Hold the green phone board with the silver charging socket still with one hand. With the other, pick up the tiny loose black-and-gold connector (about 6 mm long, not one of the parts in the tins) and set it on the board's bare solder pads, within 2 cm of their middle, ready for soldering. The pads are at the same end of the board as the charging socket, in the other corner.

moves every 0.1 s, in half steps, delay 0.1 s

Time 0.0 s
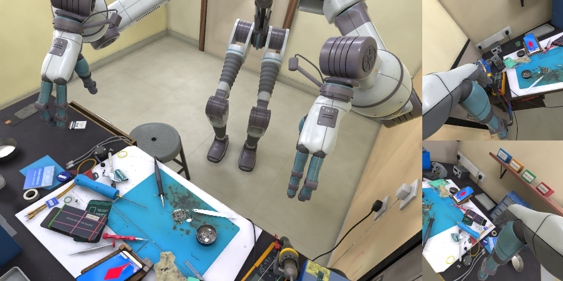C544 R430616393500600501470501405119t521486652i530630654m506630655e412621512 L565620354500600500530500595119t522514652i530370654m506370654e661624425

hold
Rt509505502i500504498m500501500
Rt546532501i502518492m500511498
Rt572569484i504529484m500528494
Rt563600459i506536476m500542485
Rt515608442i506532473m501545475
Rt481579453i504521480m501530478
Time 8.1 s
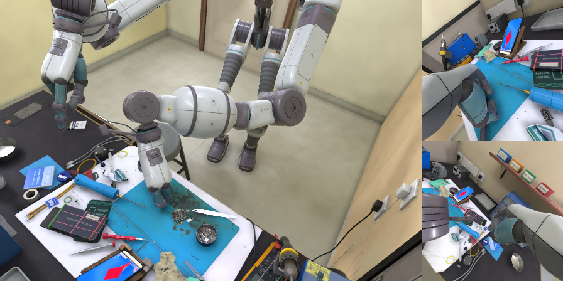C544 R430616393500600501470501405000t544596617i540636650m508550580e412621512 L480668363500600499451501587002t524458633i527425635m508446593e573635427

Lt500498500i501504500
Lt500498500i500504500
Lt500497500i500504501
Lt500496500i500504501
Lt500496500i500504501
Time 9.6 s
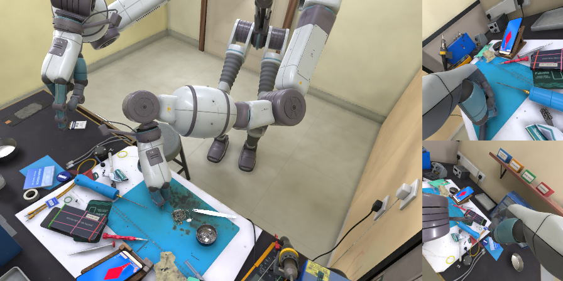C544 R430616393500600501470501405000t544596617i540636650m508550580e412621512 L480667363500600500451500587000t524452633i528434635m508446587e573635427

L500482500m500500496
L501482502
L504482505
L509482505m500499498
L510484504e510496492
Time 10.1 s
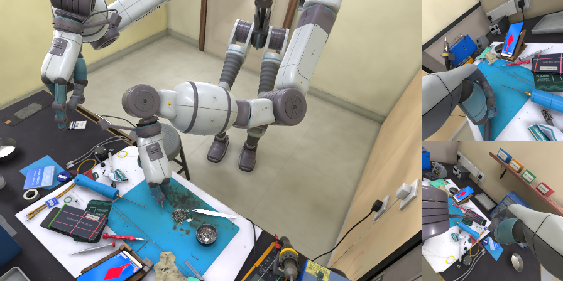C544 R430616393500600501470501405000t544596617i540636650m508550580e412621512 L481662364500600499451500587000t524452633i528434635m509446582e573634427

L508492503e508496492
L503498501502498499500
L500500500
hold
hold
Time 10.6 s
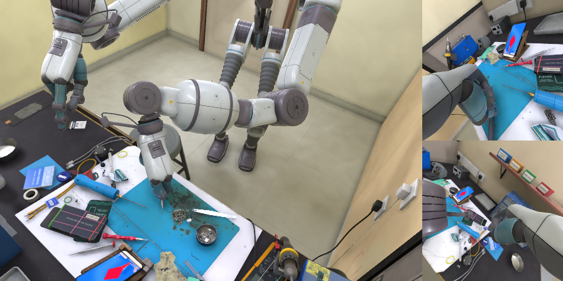C544 R430616393500600501470501405000t544596617i540636650m508550580e412621512 L482662364500600500450500587000t524452633i528434635m509445581e574634426

R512508493499494498500 L514496492500502500500
R524520484500484496500 L530492483500506500500
R540532471501474493500 L549492473500508500500
R550540464501468493500 L560494468500510500500
R557544459501466491500 L567498463500510500500e570504482
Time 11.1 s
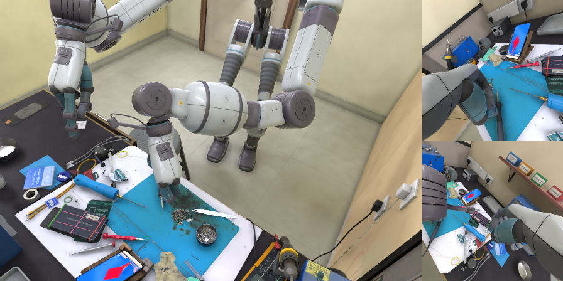C544 R438623387504600502488503401000t544596617i540636650m508550580e415624509 L492660359501600500455500590000t524452633i528434635m509445581e583634423

R555546460500464489500 L565502464500510500500e569502484
R555546460500464489500 L557508470501508502500e561502490
R555546460500464489500 L544510475501506502500e548506495
R557544459500464489500 L532510482500504500500
R557546459500464489500 L521508487
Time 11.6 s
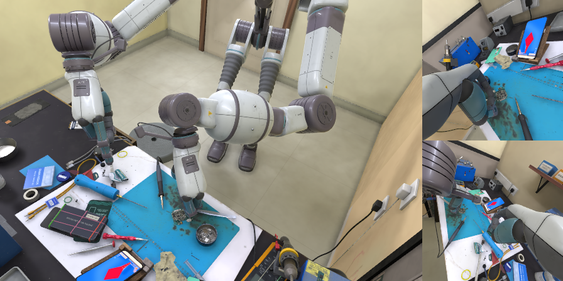C544 R453634377512599506521503402000t544596617i540636650m508550580e422629500 L504662352500600500461500592000t524452633i528434635m509445581e596635421

R555546460498464490500 L510504494500502500500
R555544460498464490500
R557544459500464489500
R557548459501464491500 L500500500
R556554457501466491500
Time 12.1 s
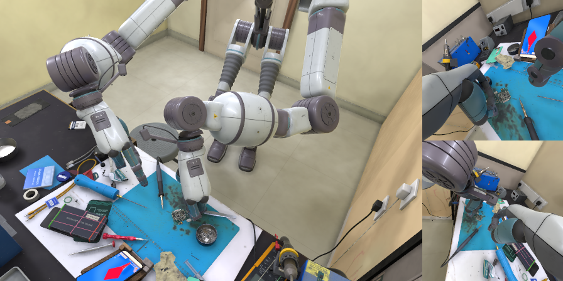C544 R466645368518598510548500412000t544596617i540636650m508550580e431632489 L505662352500600500461500592000t524452633i528434635m509445581e598636421

R555556460501468491500
R546556466500474494500
R538550471500478494500
R528538480498484496500
R518524486499490498500
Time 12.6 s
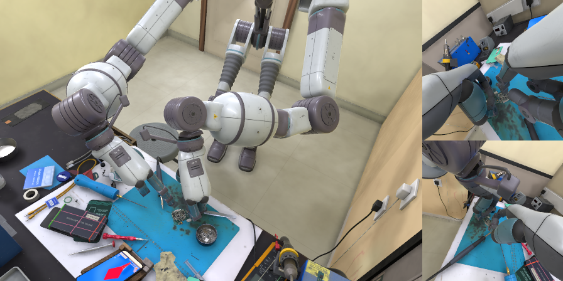C544 R477658360521597515566497425000t544596617i540636650m508550580e441633478 L505662352500600500461500592000t524452633i528434635m509445581e598636421

R508512494
hold
hold
hold
hold
R498512501
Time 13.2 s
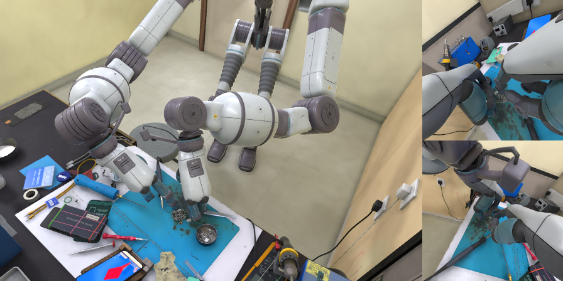C544 R479659359521597515568497426000t544596617i540636650m508550580e443633477 L505662352500600500461500592000t524452633i528434635m509445581e598636421

R496522502
R498530501
R498528501
R500522500
R500516500
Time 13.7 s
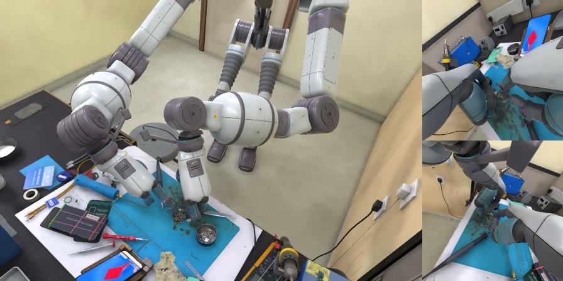C544 R478665360521597515568497426000t544596617i540636650m508550580e443635478 L505662352500600500461500592000t524452633i528434635m509445581e598636421

hold
R500504500
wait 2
R500502500
R500504500
R500504500
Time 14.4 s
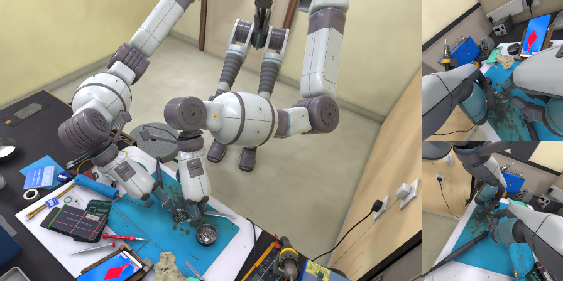C544 R478667360521597515568497426000t544596617i540636650m508550580e444635478 L505662352500600500461500592000t524452633i528434635m509445581e598636421

hold
R500502500
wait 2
R500504500
R500506500
R500506500
hold
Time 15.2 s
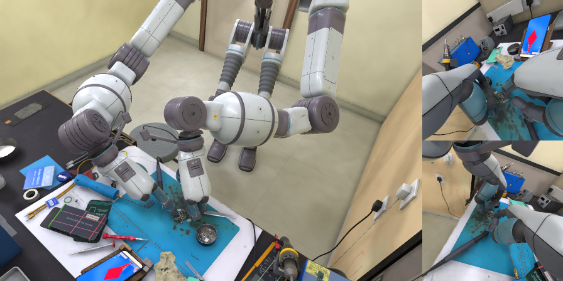C544 R478667359521597515568496426000t544596617i540637649m508550580e444636478 L505662352500600500461500592000t524452633i528434635m509445581e598636421

hold
L495508498
L491516493
L491524493
Ri499499501 L493524494t501497499i501504498
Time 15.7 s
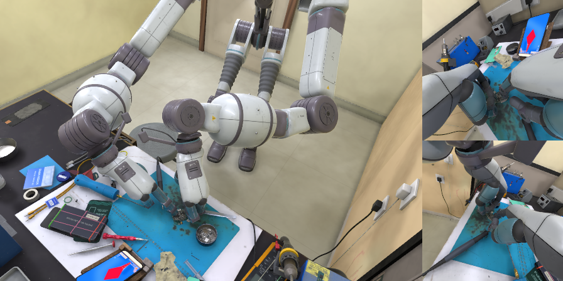C544 R478667359522597514568496426000t544596617i541637649m508550580e444636478 L503665351500600500461500592000t524452633i528434635m509445581e596636421

L497522499
L500516500
hold
L500506500
hold
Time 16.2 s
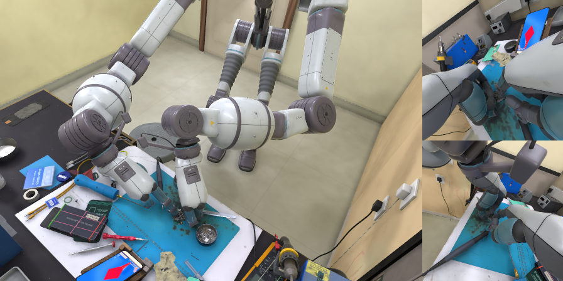C544 R478667359522597514568496426000t544596617i540636650m508550580e444636478 L503668351500600500461500592000t525453633i528434635m509445581e596637422

Ri499500500
hold
L500504500t500498499i500502499
L500502500t499500500i500501500
Lt500501500i500499500
Ri499499500 Lt500501500
Lt501502500i500498500
Li500498500
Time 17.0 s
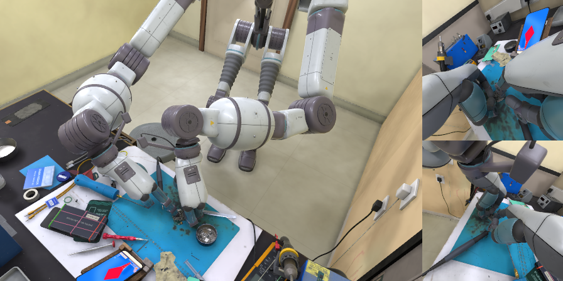C544 R478667359522597514568496426000t544596617i540637650m508550580e444636478 L503668351500600500461500592000t524454633i528434635m509445581e596637422

Lt500506500i499493500m500500501
Lt500511500i498487500m500501505
Ri499498500 Lt500513500i498485500m500500507
Lt500507500i498487501m500500508
Lt499500500i498490502m500500506
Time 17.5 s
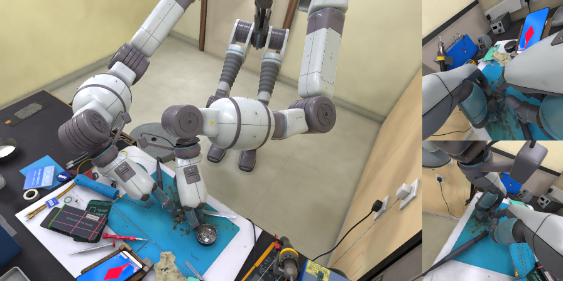C544 R478667359522597514568496426000t544596617i540637649m508550580e444636478 L503668351500600500461500592013t525466633i526420634m509446588e596637422

Ri499497501 Lt499496500m500500504
Ri499496501 L501498497i499497502
Ri499498501 L502490499t500498500i499499502m500500501
L502478499i499501501m500500501
L504466500i500503500e504484488
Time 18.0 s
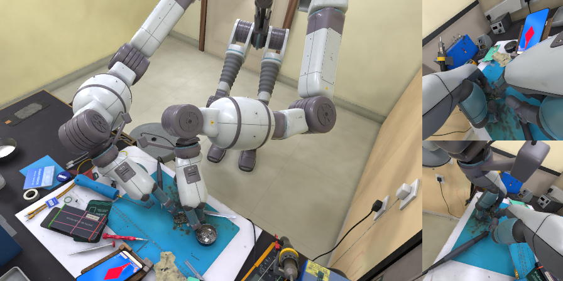C544 R478667359522597514568496426000t544596617i540637649m508550580e444636478 L503666351500600500461500592012t524462633i525415636m508446592e596637422

R499498503i499496502 L511460500i501505499
R499486503i499495502 L519460499i501505499
R495470504 L525464498
R488456507i500500501 L528468499
R476452516i501503499 L528472499
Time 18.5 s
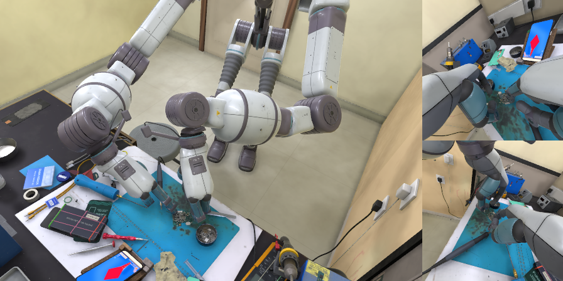C544 R477662360521597515568497426000t544596617i539633651m508550580e442634478 L508656350500600500461500592009t524462633i526421635m508446593e600634419

R466456527i501503499 L526476500
R459464532 L522480500
R460470529 L518484501
R465474525 L513488501
R474478520 L511490500
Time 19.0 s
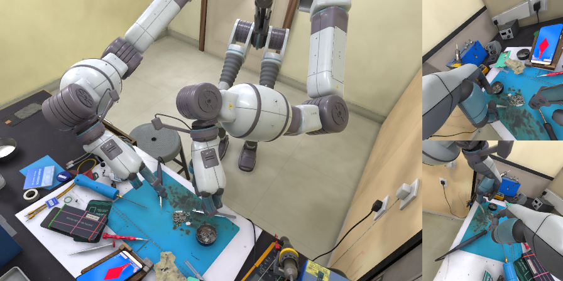C544 R469654367521597515568497426000t544596617i540636650m508550580e436632484 L513651350500600500461500592009t524462633i526421635m508446593e604633418

R479484517 L508494499
R486490512
R492494506
R496498502
R498500501
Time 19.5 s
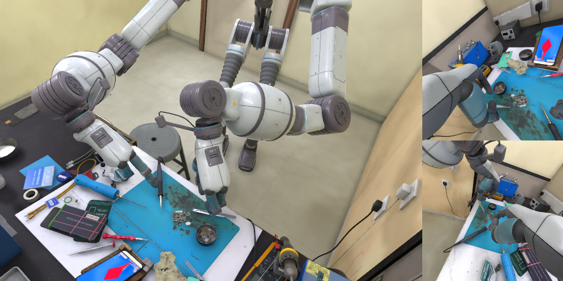C544 R465650370521597515568497426000t544596617i540636650m508550580e433631486 L514650350500600500461500592009t524462633i526421635m508446593e605633418

hold
hold
hold
hold
hold
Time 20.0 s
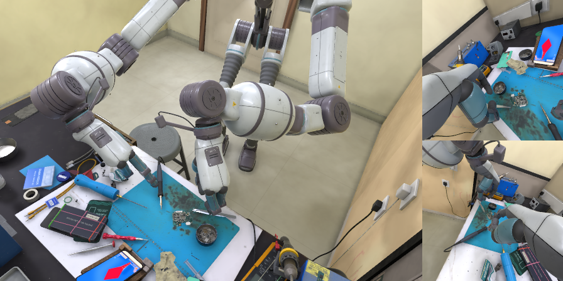C544 R464650370521597515568497426000t544596617i540636650m508550580e433631486 L514650350500600500461500592009t524462633i526421635m508446593e605633418

hold
hold
hold
hold
hold
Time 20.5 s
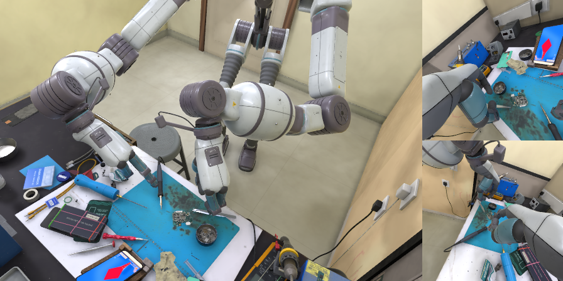C544 R464650370521597515568497426000t544596617i540636650m508550580e433631486 L514650350500600500461500592009t524462633i526421635m508446593e605633418

done
